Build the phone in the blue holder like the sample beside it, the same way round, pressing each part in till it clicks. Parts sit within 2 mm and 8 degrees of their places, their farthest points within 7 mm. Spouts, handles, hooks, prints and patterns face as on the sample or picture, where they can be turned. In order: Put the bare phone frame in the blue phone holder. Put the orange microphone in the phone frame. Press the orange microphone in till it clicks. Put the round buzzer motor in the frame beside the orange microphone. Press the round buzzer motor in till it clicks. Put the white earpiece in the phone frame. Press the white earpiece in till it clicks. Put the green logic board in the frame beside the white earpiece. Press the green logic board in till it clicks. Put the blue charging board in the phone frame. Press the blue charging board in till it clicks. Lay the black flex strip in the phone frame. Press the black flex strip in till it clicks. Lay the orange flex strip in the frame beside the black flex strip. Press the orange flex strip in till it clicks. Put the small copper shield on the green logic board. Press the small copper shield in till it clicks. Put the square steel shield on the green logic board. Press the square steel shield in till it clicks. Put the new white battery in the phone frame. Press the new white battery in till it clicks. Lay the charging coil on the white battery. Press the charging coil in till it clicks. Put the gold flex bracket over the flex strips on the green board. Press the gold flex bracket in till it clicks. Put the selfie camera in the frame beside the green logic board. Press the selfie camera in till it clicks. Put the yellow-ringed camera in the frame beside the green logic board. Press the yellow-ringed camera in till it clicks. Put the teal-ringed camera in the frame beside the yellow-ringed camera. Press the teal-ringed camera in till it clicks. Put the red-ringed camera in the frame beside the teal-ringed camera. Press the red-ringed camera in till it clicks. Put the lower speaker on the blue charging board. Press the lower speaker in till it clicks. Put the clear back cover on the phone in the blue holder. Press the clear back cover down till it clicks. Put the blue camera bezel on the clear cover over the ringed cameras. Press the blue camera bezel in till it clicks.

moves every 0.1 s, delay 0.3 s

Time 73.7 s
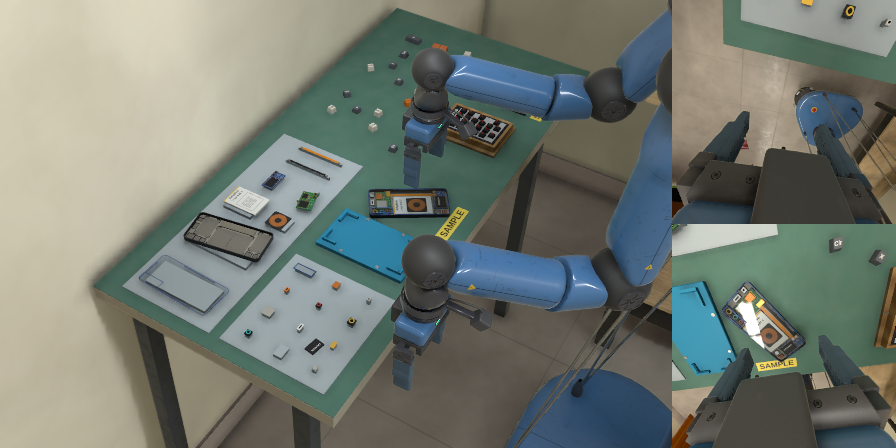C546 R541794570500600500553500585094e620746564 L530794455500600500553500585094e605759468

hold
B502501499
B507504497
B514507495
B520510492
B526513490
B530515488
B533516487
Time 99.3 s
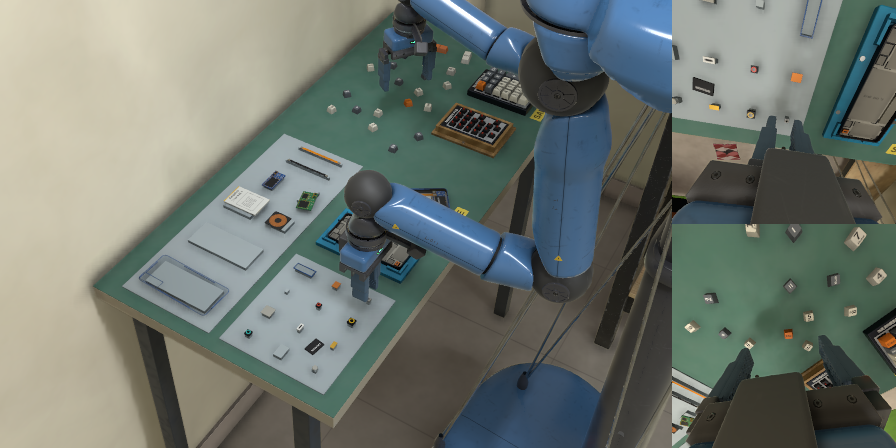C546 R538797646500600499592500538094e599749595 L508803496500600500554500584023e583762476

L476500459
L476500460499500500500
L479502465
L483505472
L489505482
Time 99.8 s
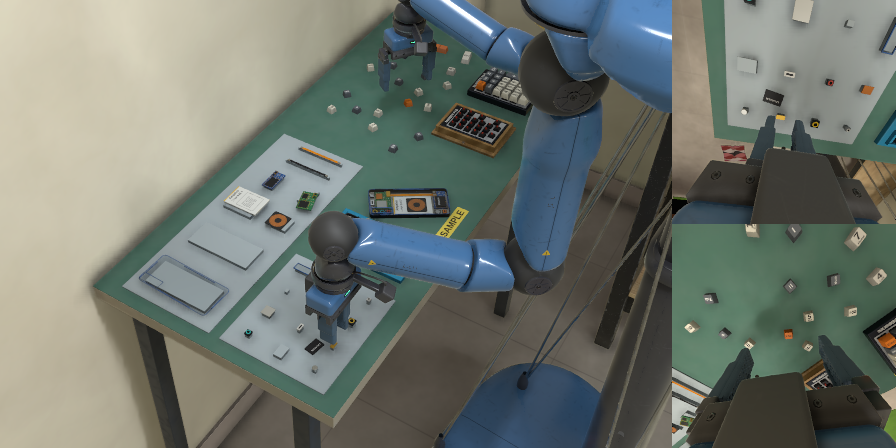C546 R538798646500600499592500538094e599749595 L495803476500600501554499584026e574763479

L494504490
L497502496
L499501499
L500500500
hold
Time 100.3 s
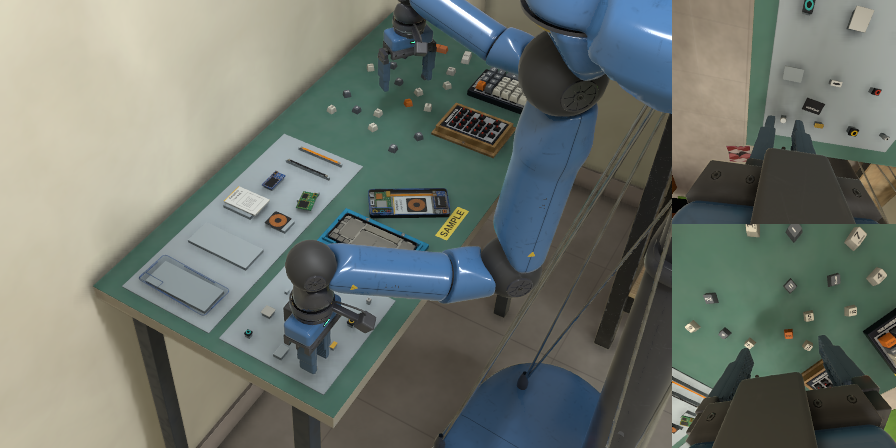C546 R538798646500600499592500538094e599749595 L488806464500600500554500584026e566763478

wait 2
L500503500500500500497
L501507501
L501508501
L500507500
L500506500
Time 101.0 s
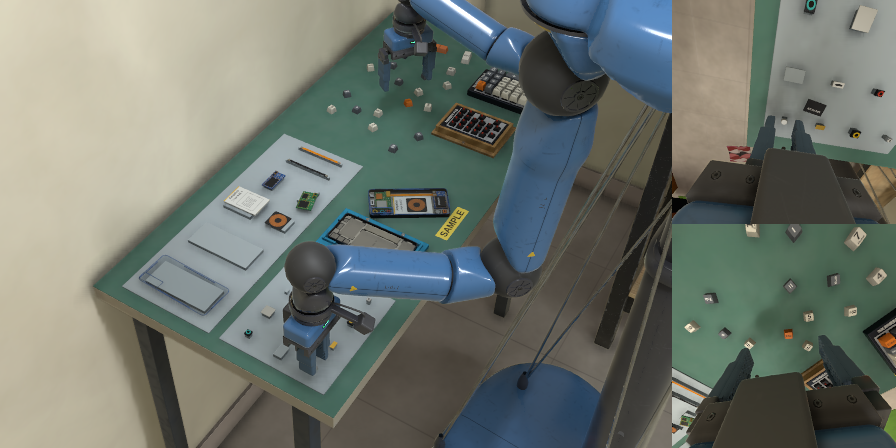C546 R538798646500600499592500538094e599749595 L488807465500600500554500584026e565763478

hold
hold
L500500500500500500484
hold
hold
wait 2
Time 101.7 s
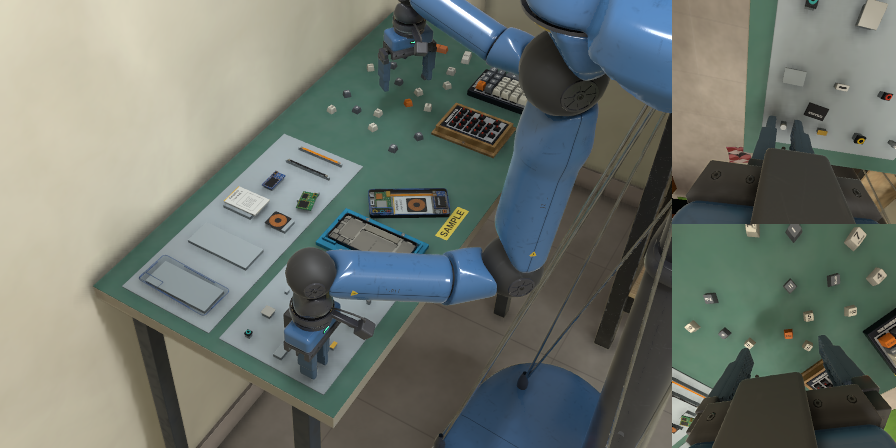C546 R538798646500600499592500538094e599749595 L488810465500600500554500584023e566763478

hold
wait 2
L501497499
L501494500
L503490505
L506487512
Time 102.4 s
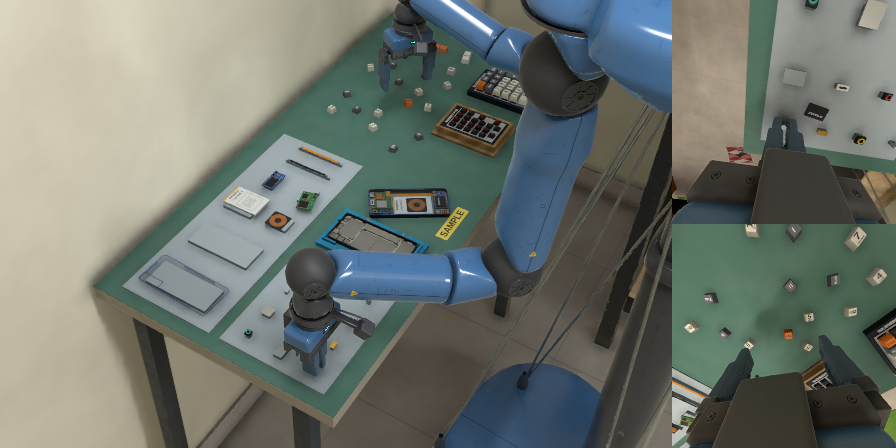C546 R538798646500600499592500538094e599749595 L488810465500600500554500584009e566763478

L512488522
L518491531
L522495539
L524498543
L526500545
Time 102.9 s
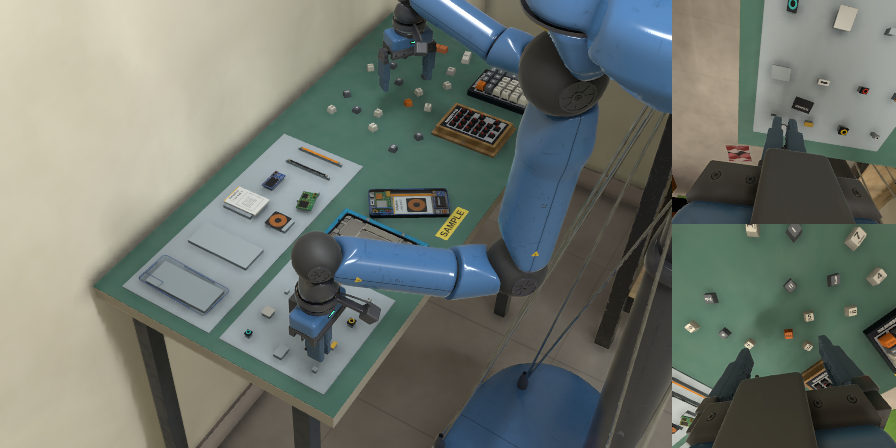C546 R538798646500600499592500538094e599749595 L491805470500600500554500584009e569763479

L526500546
L525500546
L525501546
L525501546
L525501545
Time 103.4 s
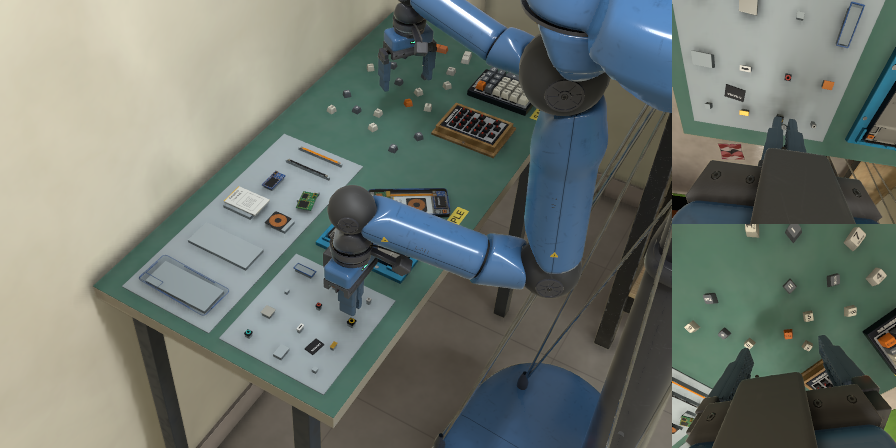C546 R538798646500600499592500538094e599749595 L505803493500600499554501584009e581762476

L522504540
L517507533
L511509522
L506509512
L503507505
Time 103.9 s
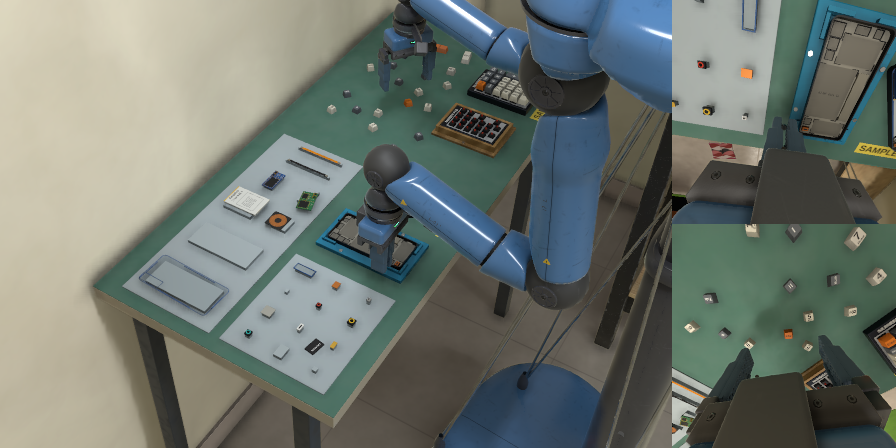C546 R538798646500600499592500538094e599749595 L521804519500600499554501584009e581762470

L501504501
hold
hold
hold
hold
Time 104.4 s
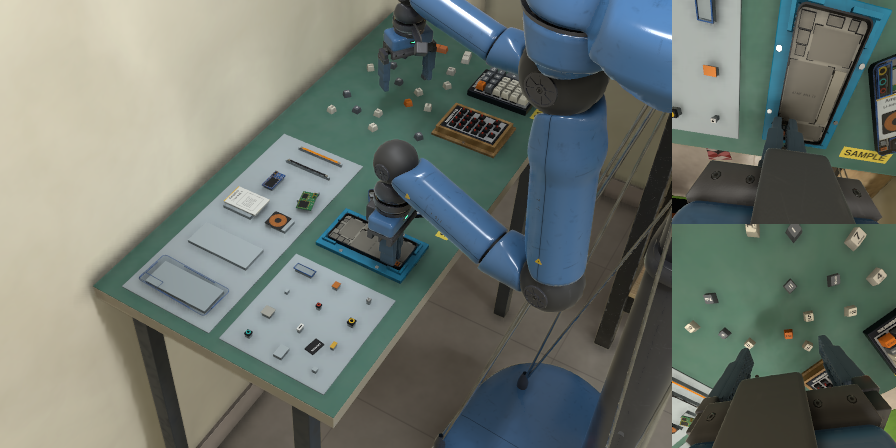C546 R538798646500600499592500538094e599749595 L523808524500600500554500584009e580762470

hold
hold
hold
L500500500500501500508
hold
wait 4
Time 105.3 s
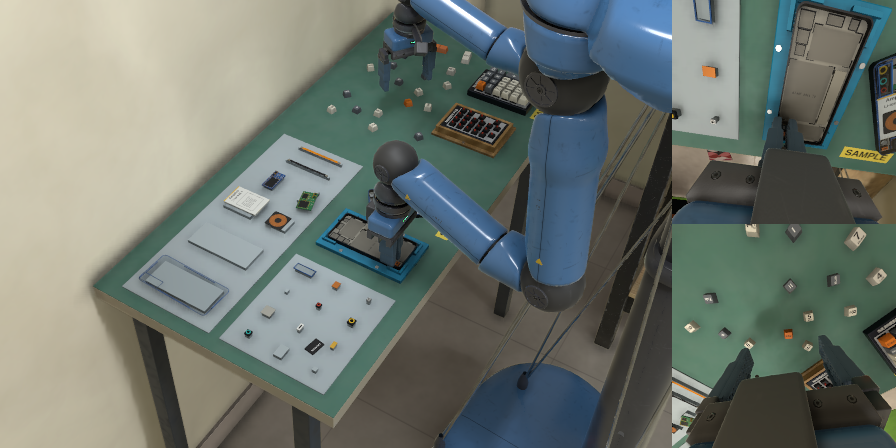C546 R538798646500600499592500538094e599749595 L523808524500600500555500584009e580762470

L500499500
L500498501
L501498504
L502499509
L502500509
L501501505
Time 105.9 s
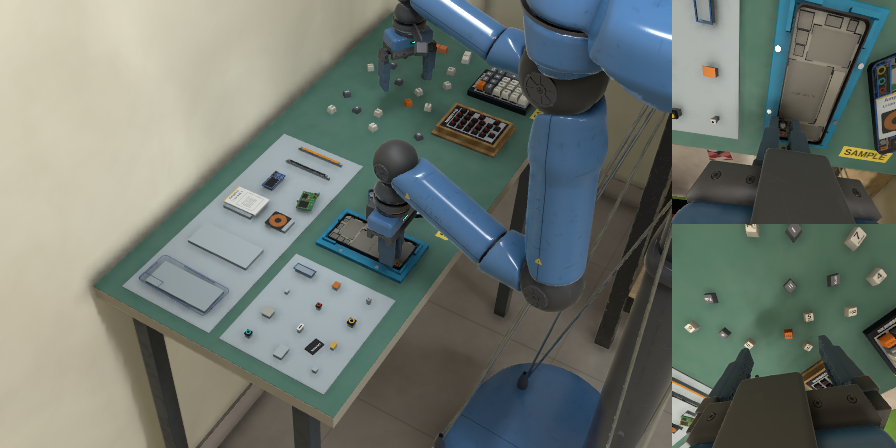C546 R538798646500600499592500538094e599749595 L523808524500600500555500584017e580762470

L500501502
L500502500
L501504500
L501507500
L501509500
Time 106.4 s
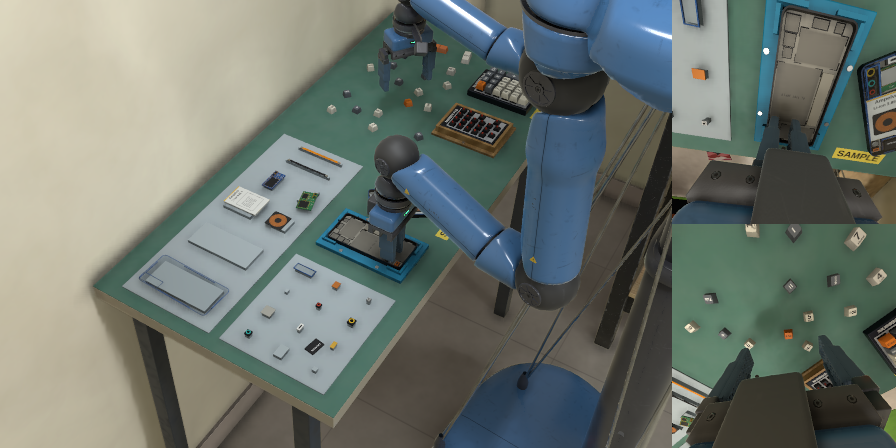C546 R538798646500600499592500538094e599749595 L524808527500600500555500584017e579762471

L501511500
L501512499
hold
hold
L501507499
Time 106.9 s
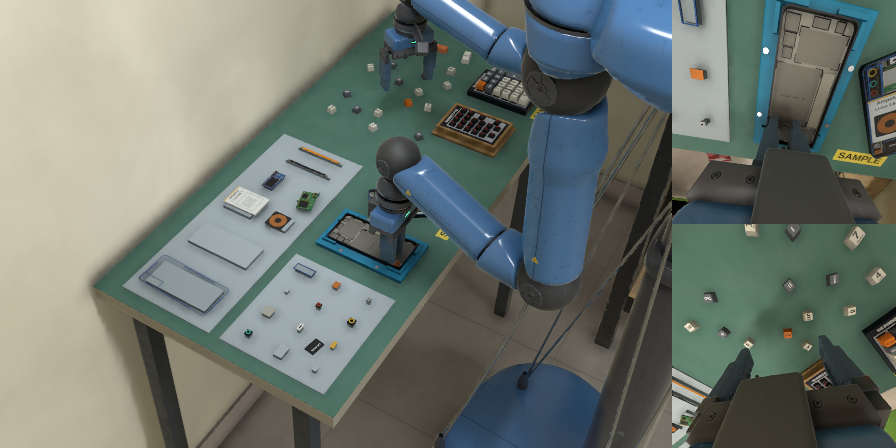C546 R538797645500600499592501538094e599749595 L524809527499600500555501584017e579762470

L501503499
L501498500
L500493499501500500503
L496489495
L492488490500500500505
L483491482
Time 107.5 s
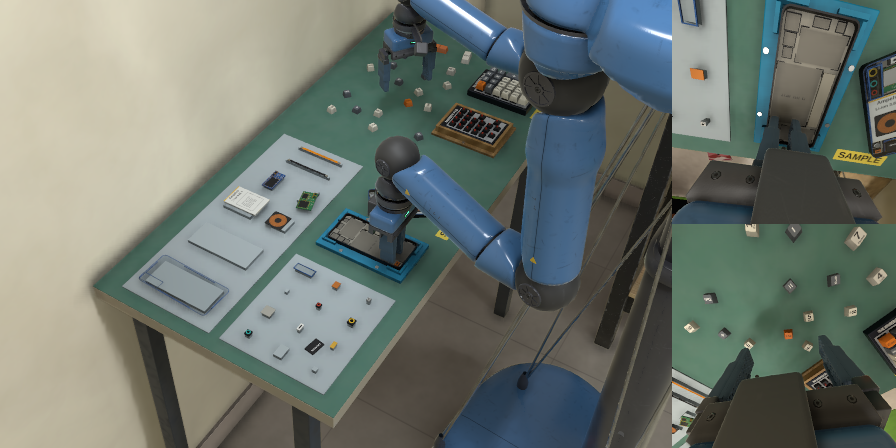C546 R538798646500600499592500538094e599749595 L524809527500600499555500584017e579762470

L474494475
L468497467
L464499463500500500505
L462500461
L462500461
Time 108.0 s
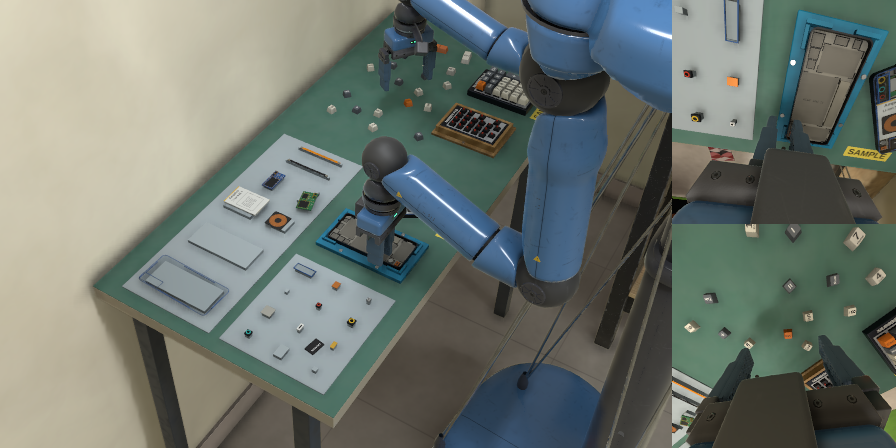C546 R538797646500600499592500538094e599749595 L514803518500600500555500584022e578763474

L462499461
L462500461
L467503466
L474504473499500500503
L482504482
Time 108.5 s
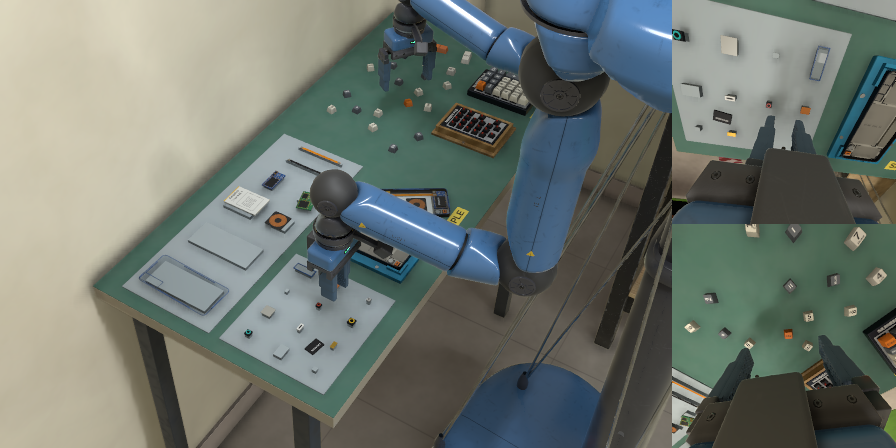C546 R538797646500600499592500538094e599749595 L493803497500600501555499584027e567763480

L490504490
L497503496
hold
hold
hold
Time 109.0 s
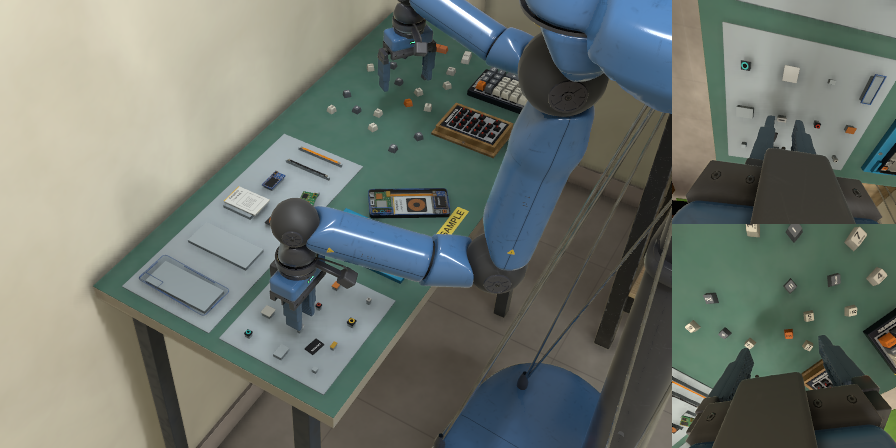C546 R538798646500600499592500538094e599749595 L482805486501600500555499584030e560762480

hold
L500503500
L500506500
L501508500
L501508500
